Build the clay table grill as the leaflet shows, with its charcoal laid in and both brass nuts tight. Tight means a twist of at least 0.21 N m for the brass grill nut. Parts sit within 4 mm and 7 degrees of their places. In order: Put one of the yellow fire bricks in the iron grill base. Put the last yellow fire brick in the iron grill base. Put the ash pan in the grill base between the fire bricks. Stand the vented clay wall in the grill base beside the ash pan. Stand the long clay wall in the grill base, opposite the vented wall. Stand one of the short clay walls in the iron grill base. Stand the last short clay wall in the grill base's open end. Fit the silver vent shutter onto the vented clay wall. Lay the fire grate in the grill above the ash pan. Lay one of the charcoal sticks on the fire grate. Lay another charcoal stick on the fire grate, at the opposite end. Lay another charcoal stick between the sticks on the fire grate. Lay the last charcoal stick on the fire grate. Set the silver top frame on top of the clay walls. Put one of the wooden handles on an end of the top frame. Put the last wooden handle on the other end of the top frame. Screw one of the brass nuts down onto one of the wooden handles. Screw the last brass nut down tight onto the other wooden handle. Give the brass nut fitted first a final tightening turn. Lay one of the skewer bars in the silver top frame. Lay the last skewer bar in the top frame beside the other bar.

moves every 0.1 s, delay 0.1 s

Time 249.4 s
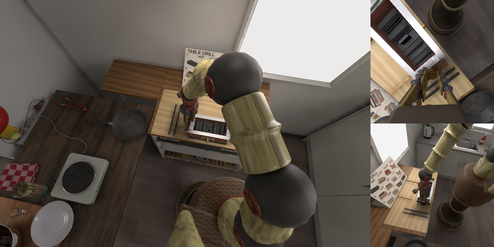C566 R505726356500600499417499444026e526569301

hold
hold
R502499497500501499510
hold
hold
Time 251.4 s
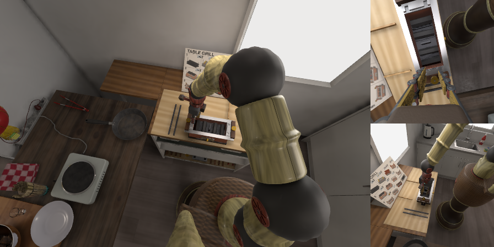C566 R516718353500600499479499402037e533561297

R524496494500451499500
R525497493500451499500
R524497494500451499500
R524496495500451500500
R524497494500451500500
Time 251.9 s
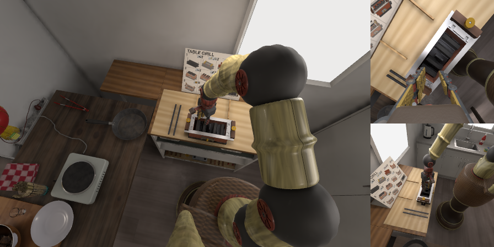C566 R528716351500600499562499422040e540559295

R525497493500451500500
R525497494500451499500
R524497494501451499500
R524497494501451499500
R524497494500451499500
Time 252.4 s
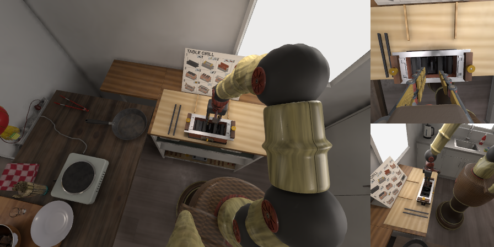C566 R541716349500600500600500499040e547557293

R524497495500451499500
R524498494500451500500
R525498494500451500500
R525498494500451499500
R524498494501451499500
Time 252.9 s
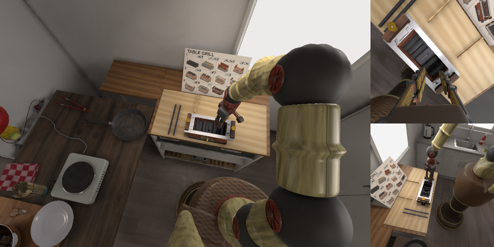C566 R554715346499600499557501582040e553556292

R524499493501451500500
R524499494500452500500
R523499494500453499500
R521500495501457499500
R518501495501463499500
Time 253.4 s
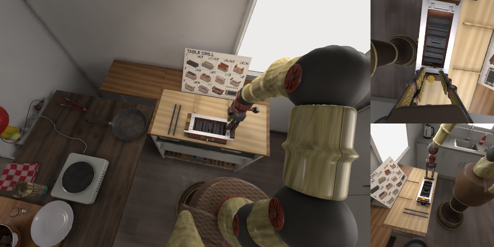C566 R565715344499600499484501599040e560556291

R515501496500471500500
R511501496500479500500
R507502497500487500500
R503503498
R501503499
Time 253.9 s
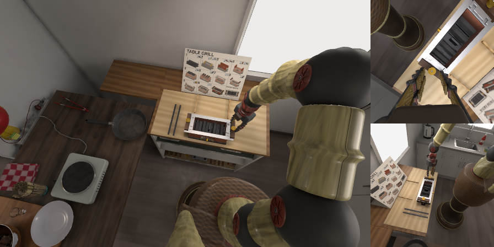C566 R570717343499600499445500584040e562558292

hold
hold
hold
hold
Re500500510
hold
